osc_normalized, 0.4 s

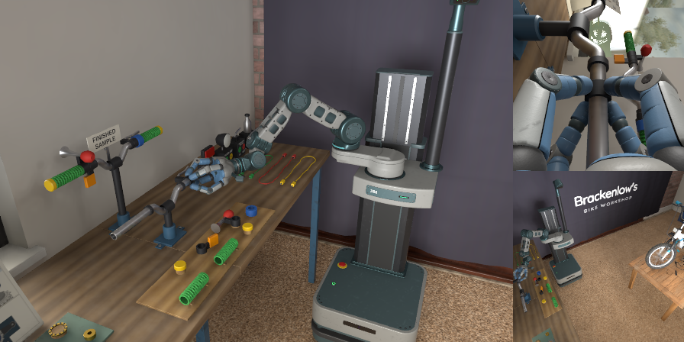R 582 -561 950, 88 -48 0, -34 -61 71, 25, tips 0 -23 157, 22 0 157, 0 21 156, -22 0 156. Base. Camera 1631 201 1570, -81 -40 -42, -43 90 -2

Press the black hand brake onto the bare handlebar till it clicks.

[0.153, -0.003, -0.001, 0.000, 0.000, 0.000, 0.87, 0.000, 0.000, 0.000, 0.004, -0.006, -0.004, 0.000, 0.000, 0.000, 0.005, -0.006, -0.001, 0.000, 0.000, 0.000]
